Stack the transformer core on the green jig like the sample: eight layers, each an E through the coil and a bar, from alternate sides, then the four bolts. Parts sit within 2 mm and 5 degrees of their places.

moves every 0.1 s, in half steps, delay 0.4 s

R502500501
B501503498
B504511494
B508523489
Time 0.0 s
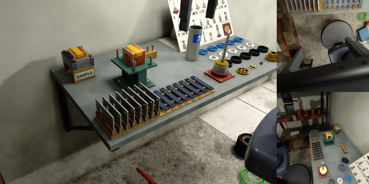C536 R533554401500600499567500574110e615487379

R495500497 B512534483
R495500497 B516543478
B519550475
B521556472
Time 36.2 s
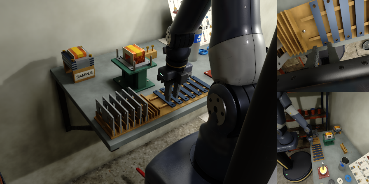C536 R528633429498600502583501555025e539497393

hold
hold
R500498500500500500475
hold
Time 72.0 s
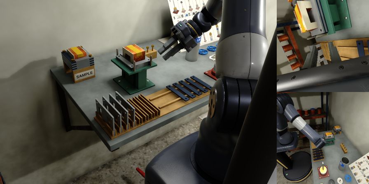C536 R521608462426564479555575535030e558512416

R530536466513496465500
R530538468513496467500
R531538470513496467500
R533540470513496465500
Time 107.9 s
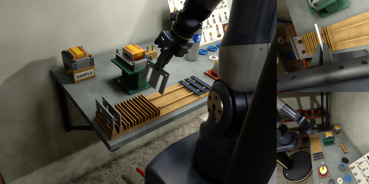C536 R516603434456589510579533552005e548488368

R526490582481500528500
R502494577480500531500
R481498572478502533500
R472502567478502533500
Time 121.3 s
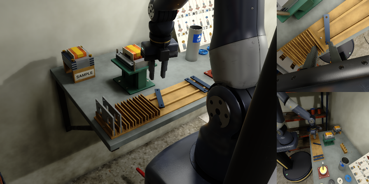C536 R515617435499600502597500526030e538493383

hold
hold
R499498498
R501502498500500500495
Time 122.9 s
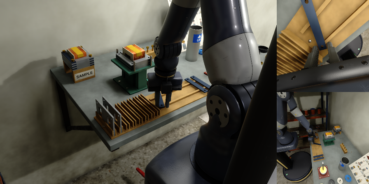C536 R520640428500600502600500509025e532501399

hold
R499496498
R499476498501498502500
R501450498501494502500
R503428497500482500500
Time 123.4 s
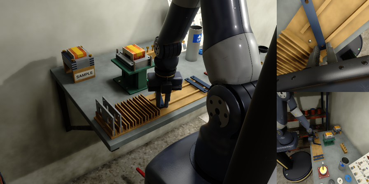C536 R520640428500600502600500509019e532501399

R501414496500470500500
R499408496502464499500
R499408496502464499500
R496410501500464500500
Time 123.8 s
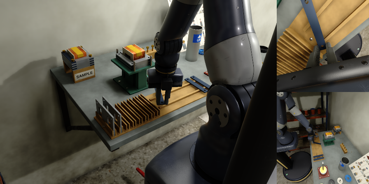C536 R520635428499600503599501511018e534498394

R486414510500464500500
R464434533500470500500
R442456557500480500500
R429482571500490500500
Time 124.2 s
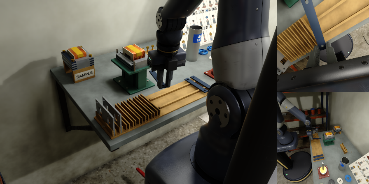C536 R520615427498600503594500535018e541490376

R424498576
R427512578500500500500
R436520573
R454526557
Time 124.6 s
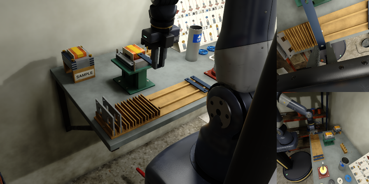C536 R512601434498600503584500554018e542489372

R473524537
R489514518
hold
hold
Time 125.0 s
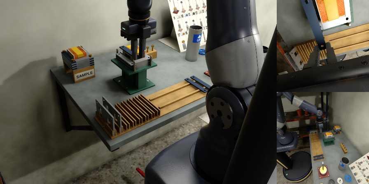C536 R496603450499600502583500556018e531496388

hold
R502500499
R502502501
R502508508501502502500
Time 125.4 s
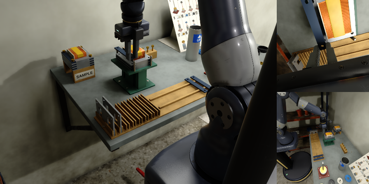C536 R492607455498600502583500556018e528499393

R502514508
R503518503498500499500
R502518499
R502516499498500499500
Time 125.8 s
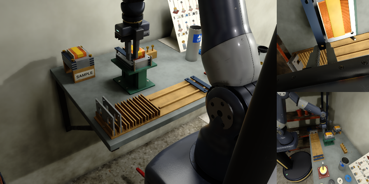C536 R493607455498600502583500556018e528499393

R502510501498500499500
R504504501
R504500501500500500510
R502498499500500500505
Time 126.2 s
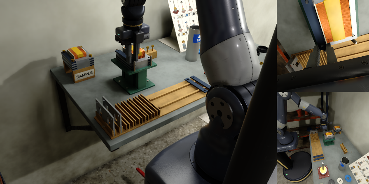C536 R493611457498600501583501555018e527501396

hold
hold
hold
hold
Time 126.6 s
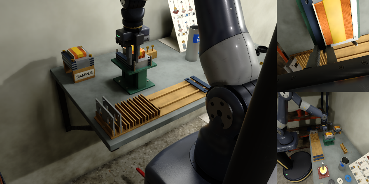C536 R493612457499600500583501555021e526502397

R503478497
R507460490500500500493
R515462460
R519478430
R500496413
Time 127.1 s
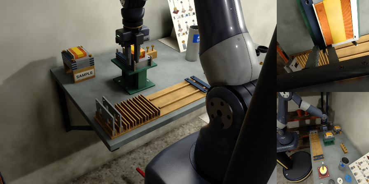C536 R493612457499600500583501555023e526502397

R474510410
R458518412
R455518411
R458518412
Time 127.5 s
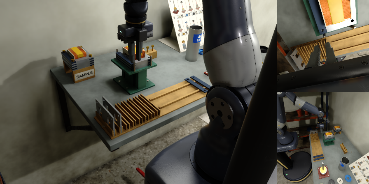C536 R496605447499600500583501555016e530497389

R458520412
R459524416
R464528425
R476532453
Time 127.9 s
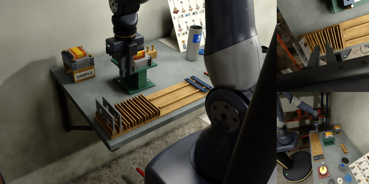C536 R486609425500600500583500555016e528493378

R490534480
R498522494
hold
hold
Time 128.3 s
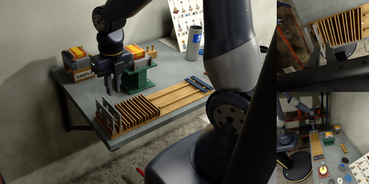C536 R478615410500600500583500555016e525493374

hold
hold
hold
R503498503
hold
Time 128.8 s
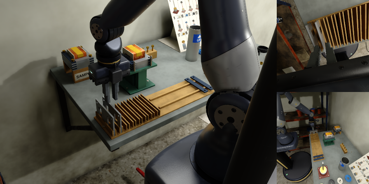C536 R477618409500600500583500555016e522495376

hold
hold
R500516500
R500532500
R500536500
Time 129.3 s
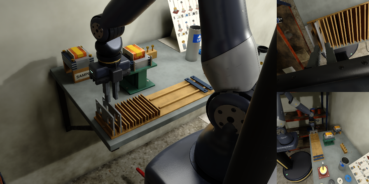C536 R478618409500600500583501555016e522495376

R500532500
R502518499
R502506499
hold
R500498500498500501484
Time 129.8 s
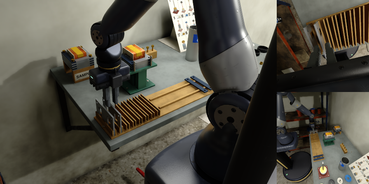C536 R477624409500600500583500555016e518497378

hold
hold
hold
R502498499
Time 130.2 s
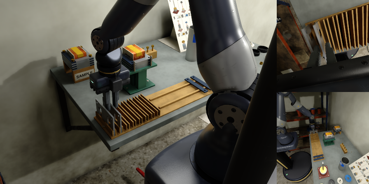C536 R477626409500600500583500555016e516498380

R502484499
R504468499
R502446501
R505432503501500498500
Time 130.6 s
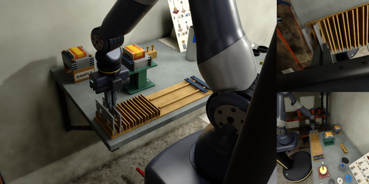C536 R477626409500600499583501555005e516498380

R514436513509498487500
R526450526518498476500
R530460533520500469500
R528462533520500469500
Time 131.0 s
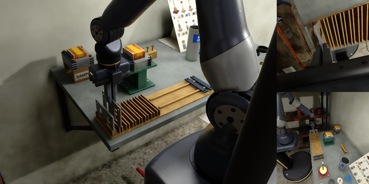C536 R477618409500600499583501555005e520495377

R525468534520498469500
R519472536521498471500
R509478537521500471500
R501482539523500470500
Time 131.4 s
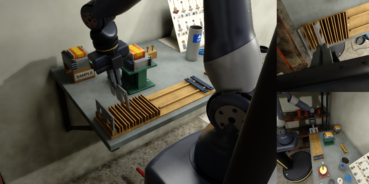C536 R482608415518598510581479555005e524493372

R495490541522500469500
R493492542520500469500
R491494542521500471500
R489492541521500471500
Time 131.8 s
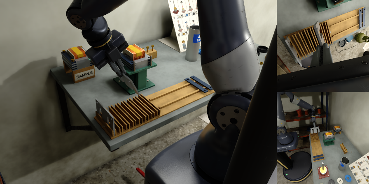C536 R485603422539589525573454550005e519495373

R489492541522500469500
R489492541523500470500
R489492541521498471500
R488494539521498471500
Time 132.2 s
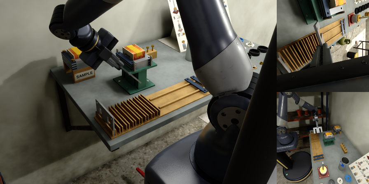C536 R484601432557573538560431541005e508501378

R486500539520500469500
R486508539520500469500
R486514544520500469500
R484518544522500469500
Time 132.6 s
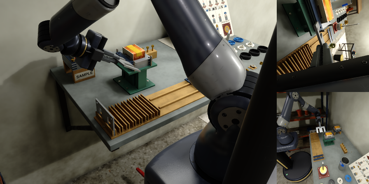C536 R481600441571551548542414530005e496511382

R483522542521498471500
R484522538519498472500
R488516529517500478500
R493510519513500486500
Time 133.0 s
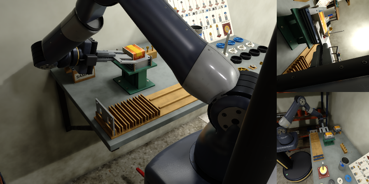C536 R477602450580526554520403516005e485525389

R498502509506498492500
hold
R502498499
hold
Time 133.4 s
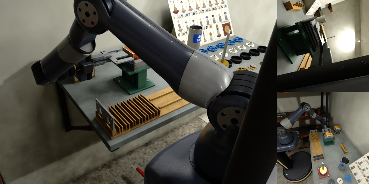C536 R473607457583503556502400503005e477543395

hold
R507500502502502499500
R512506505501502498500
R509516504
R507522502
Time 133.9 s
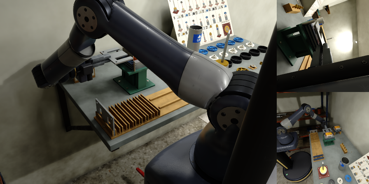C536 R473608458582501557500400501005e476546396

R512514505
R517502510
R525498514
R530498518
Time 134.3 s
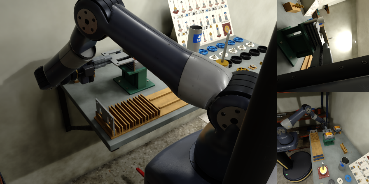C536 R474610459583500556499400501005e476548397

R531498520
R531498520
R525500516
R519500509
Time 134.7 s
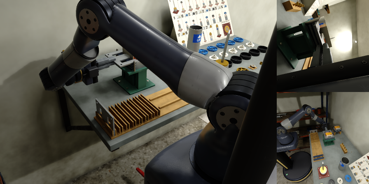C536 R478612462583500556499400501005e477548398

R510498505
hold
R502498499
hold
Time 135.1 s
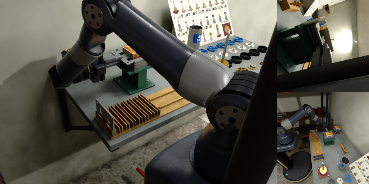C536 R483612465583500556499400501005e480546401

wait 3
R503496497
hold
hold
R502498499502500499500
hold
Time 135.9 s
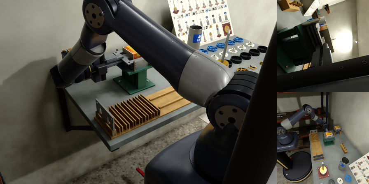C536 R484612466583500556499400501005e480546402

R502498499500500500510
R504498499500500500508
hold
hold
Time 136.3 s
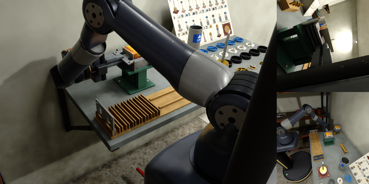C536 R484612466583500556499400501005e480546402

R494500495
R483500486
R483494484
R493484492498500501500
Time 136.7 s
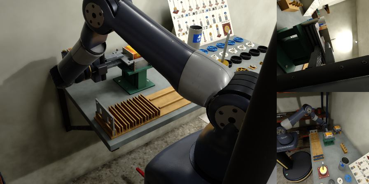C536 R484612465583500556499400501013e480546402

R507482502
R520490511
R525496516
R522498512
